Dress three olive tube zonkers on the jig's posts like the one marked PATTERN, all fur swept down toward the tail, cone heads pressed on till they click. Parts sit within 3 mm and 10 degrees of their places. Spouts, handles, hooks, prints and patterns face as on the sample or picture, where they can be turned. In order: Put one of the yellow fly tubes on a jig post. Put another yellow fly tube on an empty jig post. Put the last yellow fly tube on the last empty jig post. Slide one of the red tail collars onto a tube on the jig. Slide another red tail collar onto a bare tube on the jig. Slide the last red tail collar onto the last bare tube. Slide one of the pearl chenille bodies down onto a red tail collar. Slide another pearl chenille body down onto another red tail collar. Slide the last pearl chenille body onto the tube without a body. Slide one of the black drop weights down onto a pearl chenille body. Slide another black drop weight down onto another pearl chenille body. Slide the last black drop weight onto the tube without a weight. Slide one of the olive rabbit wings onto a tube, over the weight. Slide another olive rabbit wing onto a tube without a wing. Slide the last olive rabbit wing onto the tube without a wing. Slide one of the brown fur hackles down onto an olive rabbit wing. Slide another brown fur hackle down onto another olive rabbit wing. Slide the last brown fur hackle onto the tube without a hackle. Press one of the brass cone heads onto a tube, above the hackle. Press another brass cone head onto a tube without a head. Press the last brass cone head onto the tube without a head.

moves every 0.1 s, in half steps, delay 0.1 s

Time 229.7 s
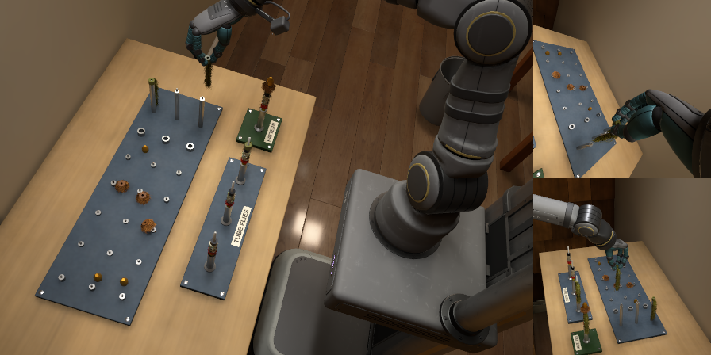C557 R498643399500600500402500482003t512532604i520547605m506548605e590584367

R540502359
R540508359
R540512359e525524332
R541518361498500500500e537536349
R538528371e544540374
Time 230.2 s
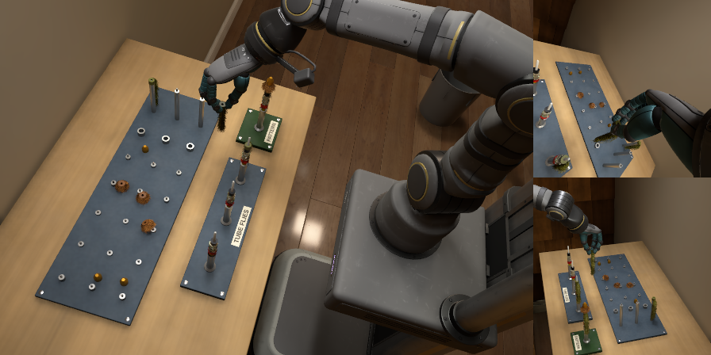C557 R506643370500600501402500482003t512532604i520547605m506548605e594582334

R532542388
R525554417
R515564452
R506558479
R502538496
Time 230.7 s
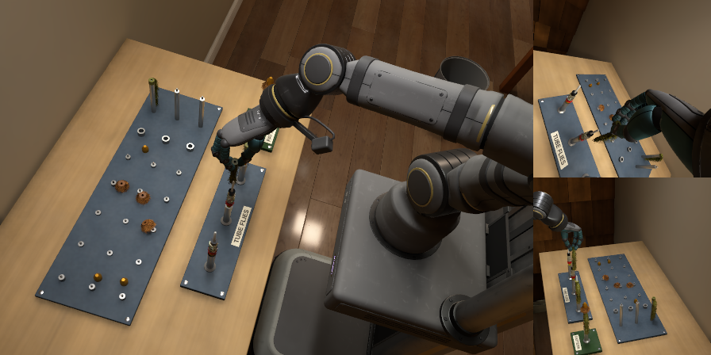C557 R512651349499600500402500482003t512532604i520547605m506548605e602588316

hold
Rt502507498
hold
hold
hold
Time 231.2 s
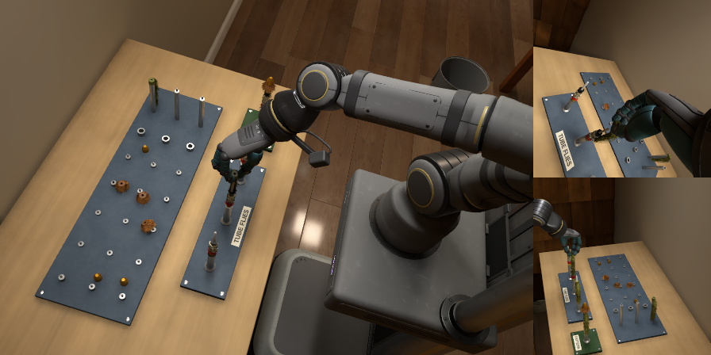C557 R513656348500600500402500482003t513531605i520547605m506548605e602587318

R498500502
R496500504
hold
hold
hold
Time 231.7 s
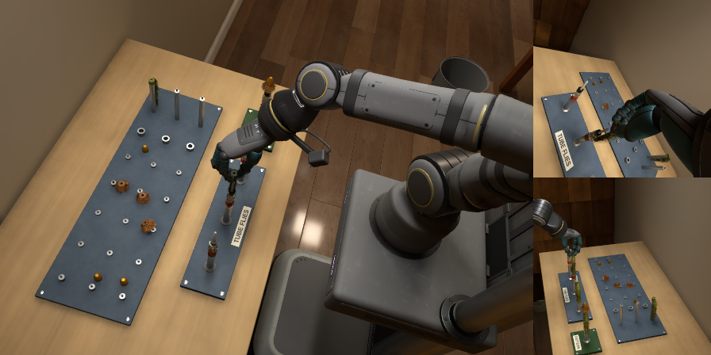C557 R512656349500600500402500482003t513531605i520547605m506548605e602587318

hold
R500502502
R502506502
R504512500
R504514500
R502514500
R500514502
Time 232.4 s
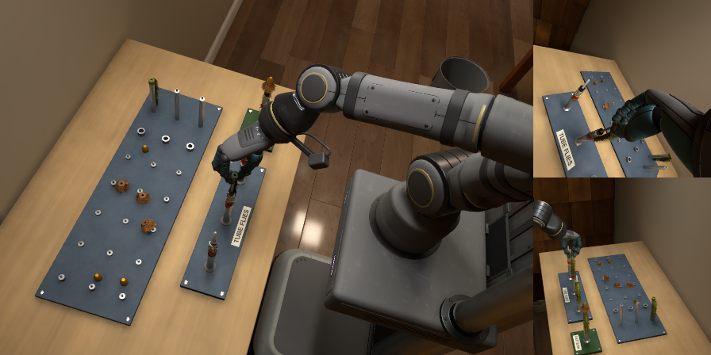C557 R513658349500600500402500482003t513531605i520547605m506548605e602587318

R500516502e496500500
R500516502
R500516500
R498514502
R498514502
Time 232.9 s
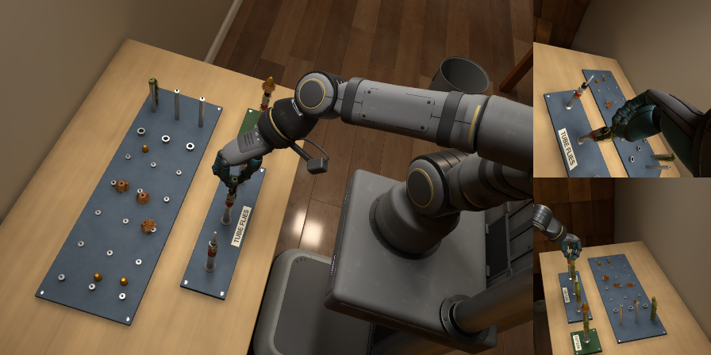C557 R513661348500600500402500482003t513531605i520547605m506548605e601586319

R498516502
R500516502
R500516500
R500516502
R498516502
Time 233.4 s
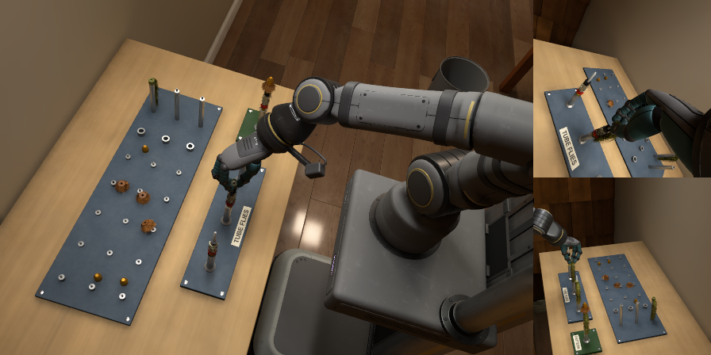C557 R513664349500600500402500482003t513531605i520547605m506548605e601586321

R498516502t500507498
R498514502
R498514502
R500512500
hold
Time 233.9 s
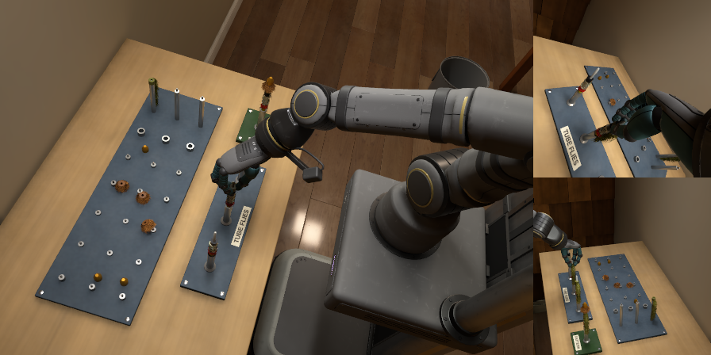C557 R513667349500600500402500482003t512531605i520547605m506548605e600585323

R500504502
hold
hold
R498500502
Rt501506499i500497500m499497499
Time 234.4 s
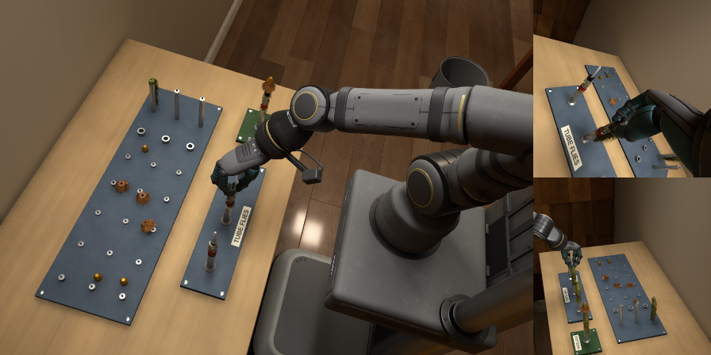C557 R513668349500600500402500482003t512531605i520547605m506548605e599584324

Rt500502500i500499500m500499500
R500502502t500499500i500500499m500501500
Ri500501500
Rt500498500i500502500m500502500
Rt500498500i500503500m500503500
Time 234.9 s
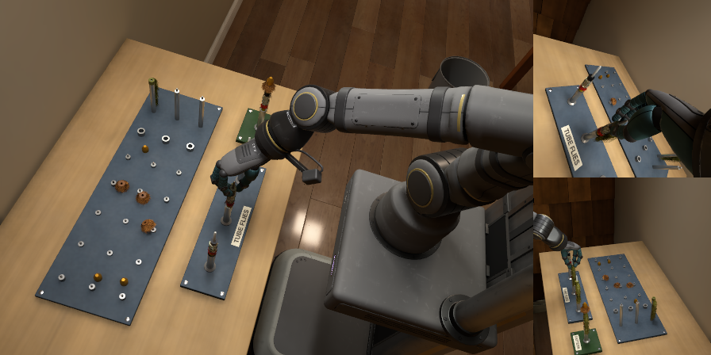C557 R513668349500600500402500482007t512530605i520548606m506549605e599584324

R498498500t500495500i499505500m500505500
R498480500t501494499i500506500m500505500
R496460502i500505500
R486448520e498506480
R472448541t500499500
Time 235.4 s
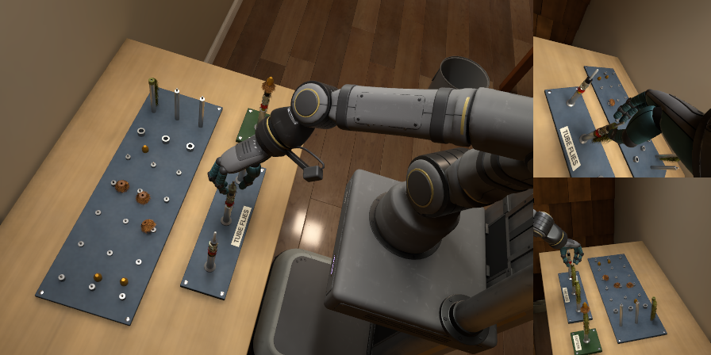C557 R513665349500600500402500482019t513523604i520555605m506555605e600585323

R452462574
R437476598
R430488611500500498500
R428490613500502500500
R424490613500502504500e482512717
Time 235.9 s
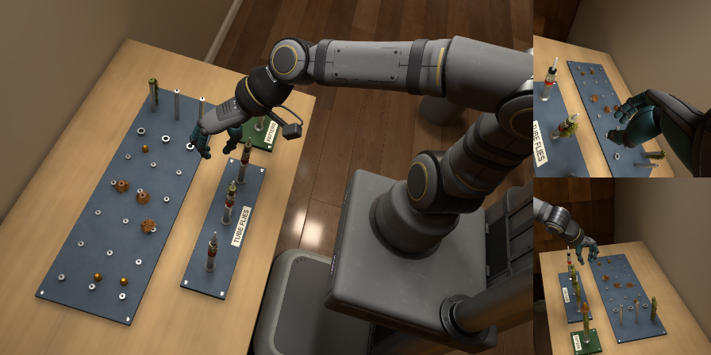C557 R503659364502600500402502482020t513523604i520556605m506555605e593581336

R421494618
R417506622
R417518624
R419522624
R421524622
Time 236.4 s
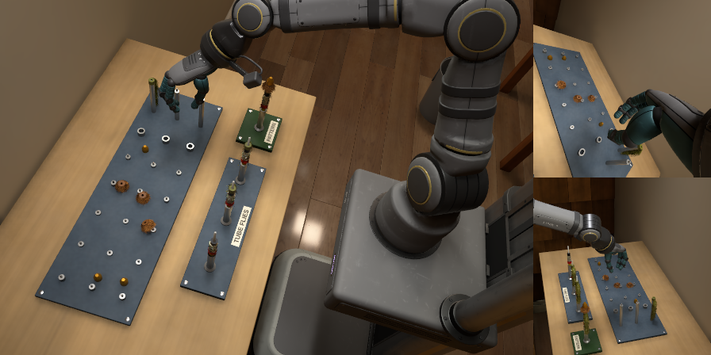C557 R487658387499600499402499483020t513523604i520556605m506555605e586587373

R421528620
R423534617
R433542602502500500500
R449546580
R467538550502500500500
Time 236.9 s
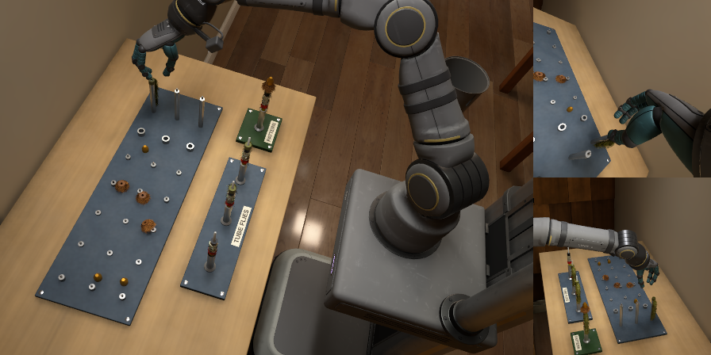C557 R472665410500600499401500483020t513523604i520556605m506555605e571604388

R483524526
hold
hold
hold
hold
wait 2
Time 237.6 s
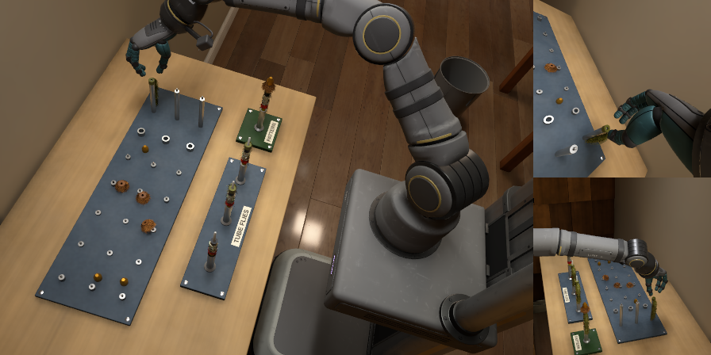C557 R469669414500600500401500483020t513523604i520556605m506555605e565611390

R502496498
hold
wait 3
R500512500
R500524500
R500534500
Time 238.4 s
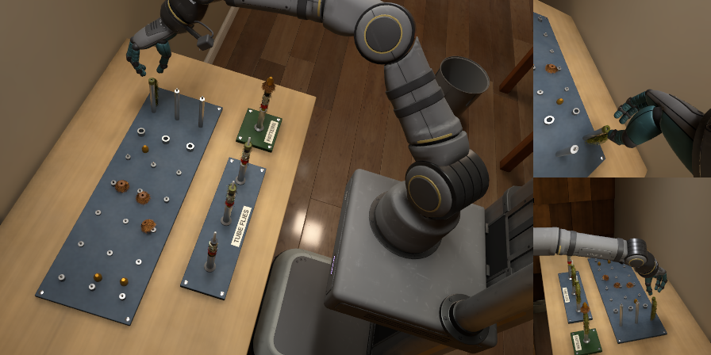C557 R469669414500600500401500483020t513523604i520556605m506555605e566610390

R500534500
R500530500
R500526500
R500516500500498500500
hold
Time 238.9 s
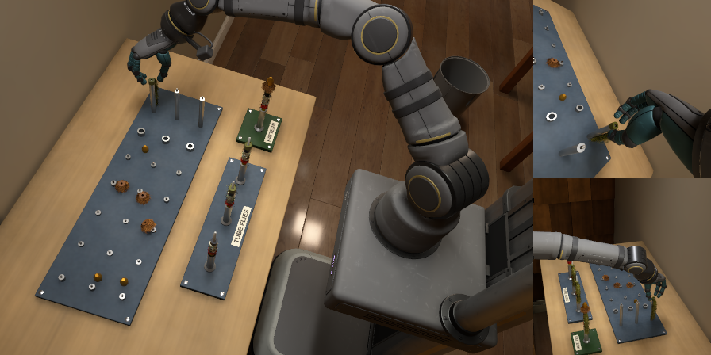C557 R469675414500600500401500483020t513523604i520556605m506555605e565612391

R500502500
hold
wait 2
Rt500503500i500497500m500497500
Rt500505500i500494500m500495500
Rt500505500
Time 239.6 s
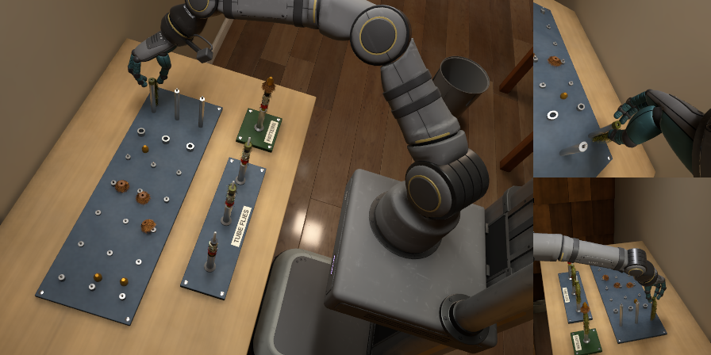C557 R469676414500600500402500482017t513524604i520554606m506554605e565613392

Rt500504500i500494500m500495500
Rt500504500i500494500m500495500
Rt500504500i500494500m500495500
Rt500499500i500494500
Rt500504499i499497499m499498499
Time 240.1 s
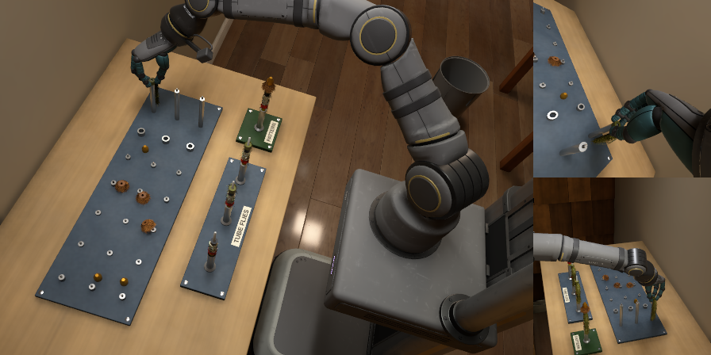C557 R469676414500600500402500482006t513529605i521546606m506548606e565613392

R502496500t501508497i498497498m499497498
R502476500
R502448502t501509497i499496498m500496498
R500410500t501507498i499494498
R500380500
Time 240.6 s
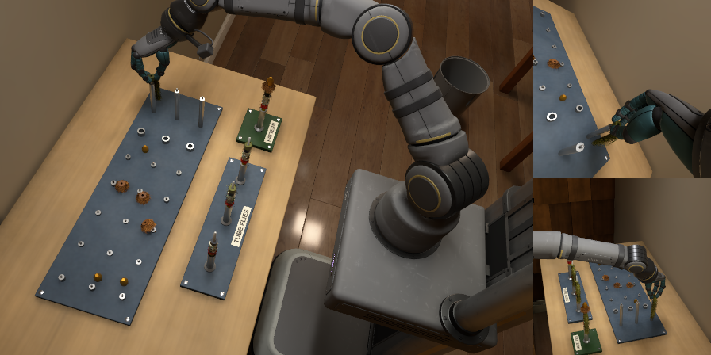C557 R469672414500600500402500482004t513530604i520546606m505547605e565612391

R498364500
R502366496
R509390477
R520420449
R535448416
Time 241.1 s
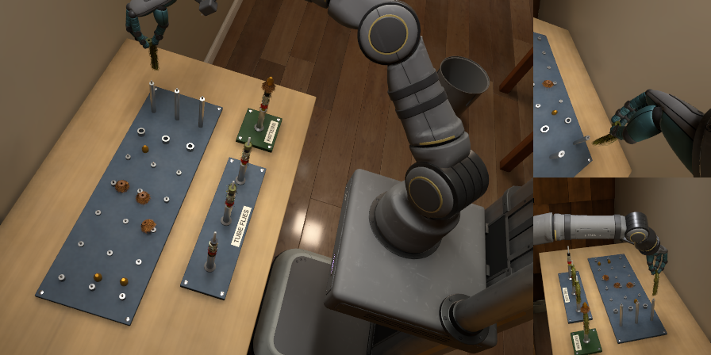C557 R470648413500600500402500482004t513530604i520545606m505547605e565607387

R546468388
R554482369
R557490363e576424425
R559496361e571434418
R559498361
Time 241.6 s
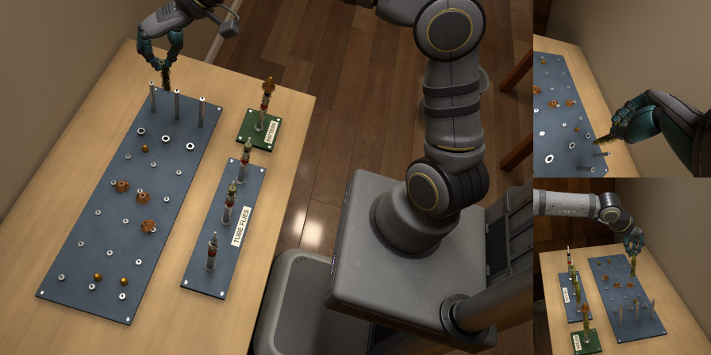C557 R479642390499600500402499482004t513530604i520545606m505547605e578591376

R559502361
R559504361
R559508361
R557510363
R557512363
